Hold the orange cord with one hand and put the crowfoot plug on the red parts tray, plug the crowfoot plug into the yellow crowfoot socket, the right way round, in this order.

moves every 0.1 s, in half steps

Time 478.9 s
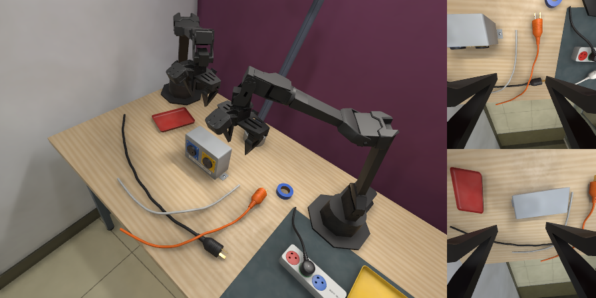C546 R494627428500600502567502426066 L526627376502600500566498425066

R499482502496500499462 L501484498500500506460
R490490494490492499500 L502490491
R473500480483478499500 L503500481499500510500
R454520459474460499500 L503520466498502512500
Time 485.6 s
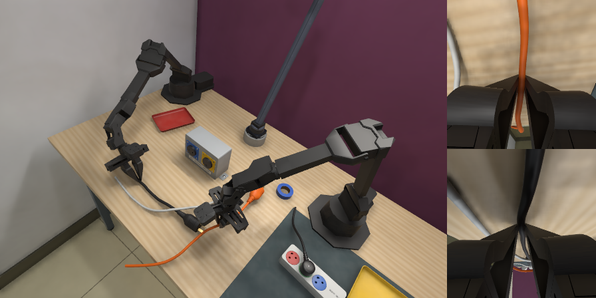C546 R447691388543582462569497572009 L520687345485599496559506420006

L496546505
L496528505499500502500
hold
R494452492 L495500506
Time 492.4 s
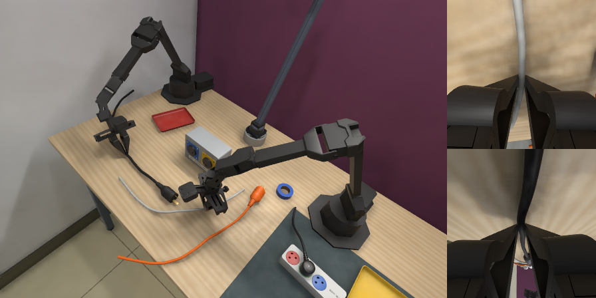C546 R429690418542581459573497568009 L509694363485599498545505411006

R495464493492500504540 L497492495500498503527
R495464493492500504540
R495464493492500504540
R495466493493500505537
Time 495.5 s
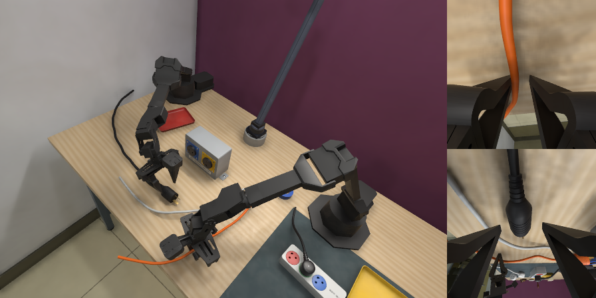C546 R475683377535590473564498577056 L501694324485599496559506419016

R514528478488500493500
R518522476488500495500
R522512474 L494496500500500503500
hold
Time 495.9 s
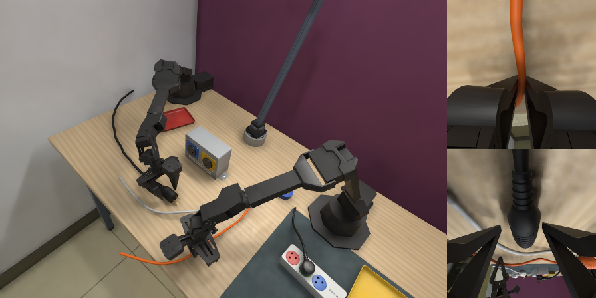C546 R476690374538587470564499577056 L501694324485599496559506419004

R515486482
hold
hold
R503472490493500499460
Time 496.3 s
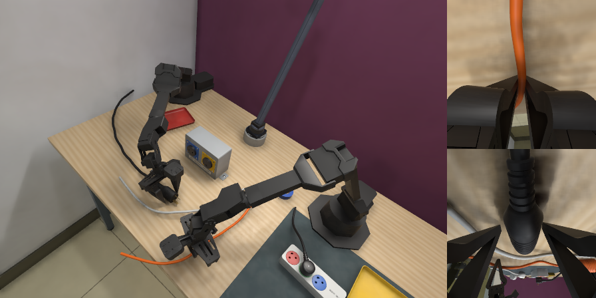C546 R477692373538587470563499577056 L501694324485599496559506419004

R505472491493502499460
R505472491493502499460
R505472491494500500460
R504472493494500500490
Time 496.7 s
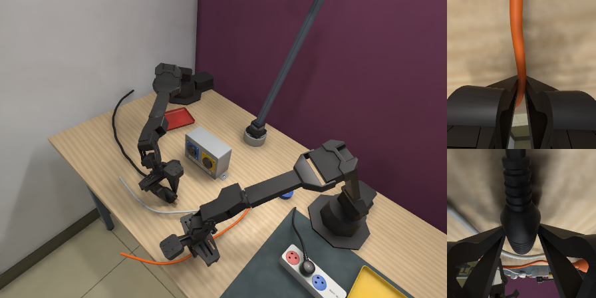C546 R477692373538587469564499577040 L501694324485599496559506419004

R505472494494500500490
R504472493494500500490
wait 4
R490438502
R476406516493500499500
R466392544490498499500
R455386569
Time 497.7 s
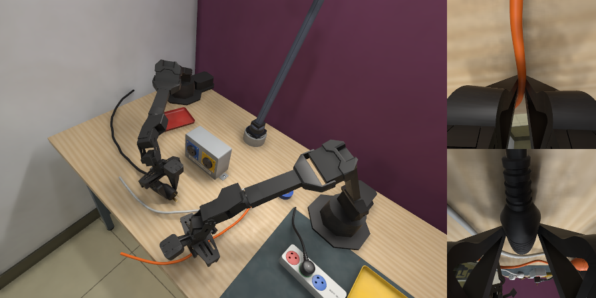C546 R477691375539588472563498578040 L501694324485599496559506419004

R453404591484498500500
R458430609490498499500 L493496502500502503500
R466446618491496498500 L484490513499510504500
R472454620493494499500 L472484524499520507500
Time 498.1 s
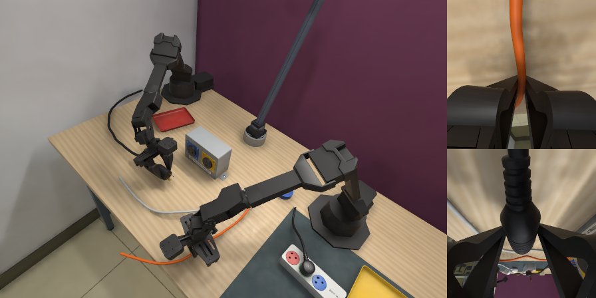C546 R470683390540587471561499580040 L501694324485599496558506419004

R474456622491494498500 L470480532499526507500
R474460622493494499500 L468480538499530507500
R477464621493496499500 L468478541499530507500
R481468622492496501500 L469476540500528506500
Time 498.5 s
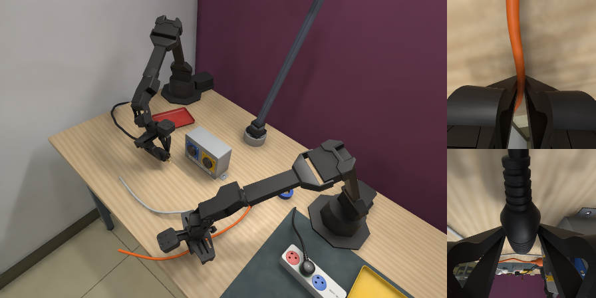C546 R466682413542587473556499583040 L499694328484599498546506411004

R487470622492496501500 L475476526500520506500
R492472624492494501500
R495476624493494502500
R497480625493494502500
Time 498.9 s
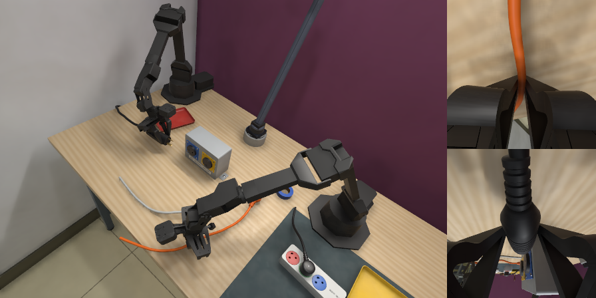C546 R465681431543586474553499585040 L498693331484599500539507408004

R498484624494494500500 L486480504
R500486625494494500500
R498488626496494502500
R501490626496494502500
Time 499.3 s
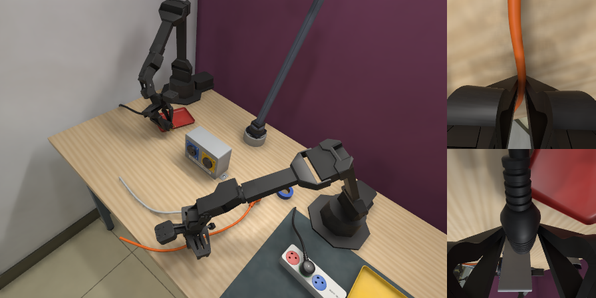C546 R465681451543587475549501587040 L498693331484599500539507408004

R501492613496494502500
R500494594497494500500
R500494560
R500494531
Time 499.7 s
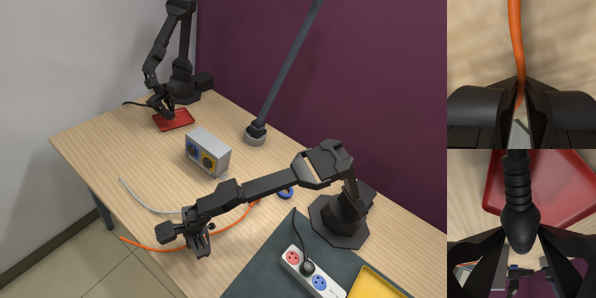C546 R465681470544586476546501589040 L497693331484599500539507408004

hold
hold
hold
hold
R507516504499498502500
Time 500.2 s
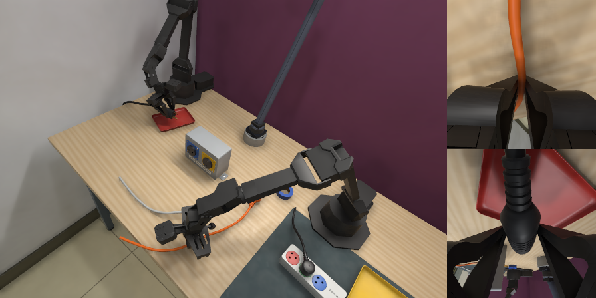C546 R465681471545586477545501589040 L497693331484599500539507408004

R516540506500498500500
R519554505
R517552504
R512536502
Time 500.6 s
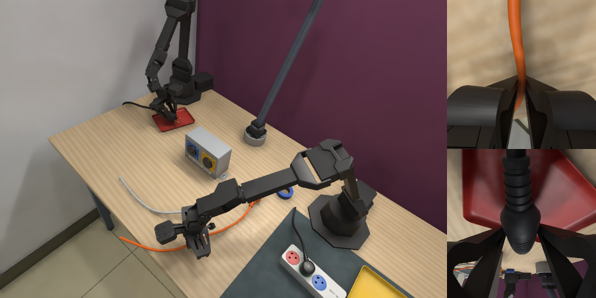C546 R467688472545587478544501590040 L497693331484599500539507408004

R507518501498500499500
hold
hold
R501500498500500500520
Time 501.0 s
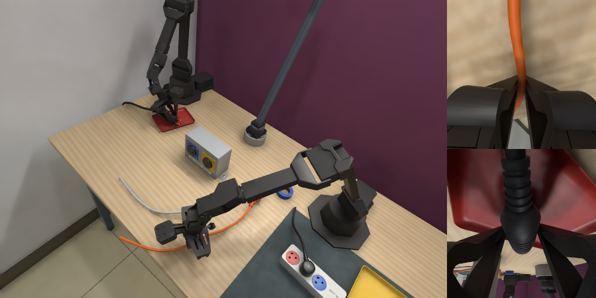C546 R467690473545587477544501590039 L497693331484599500539507408004

hold
hold
hold
R503498497
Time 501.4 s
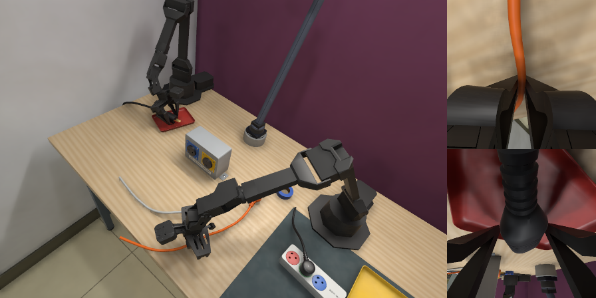C546 R467690473545587478544500590059 L497693331484599500539507408004

hold
hold
hold
R500492497
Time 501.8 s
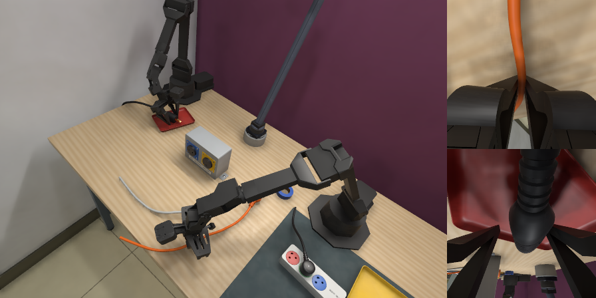C546 R468690473545587478544500590059 L497693331484599500539507408004

R490470497496502502500
R478442495492502504500
R473422495
R471420497
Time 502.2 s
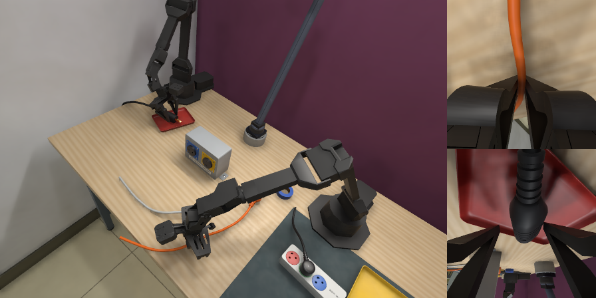C546 R466685473544587477544501590059 L497693331484599500539507408004

R480440496
hold
hold
R492484491
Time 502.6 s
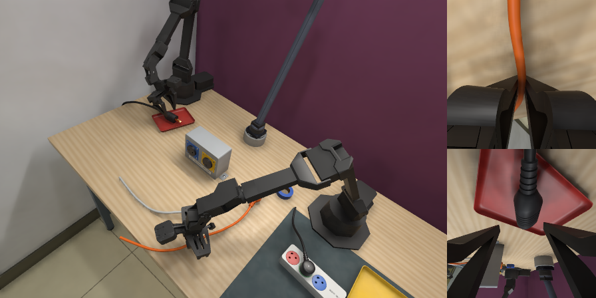C546 R465680474544586476544502590059 L497693331484599500539507408004

R491486492492502504493
R489494504481504505500
R487502518468504504500
R489514525462506505500
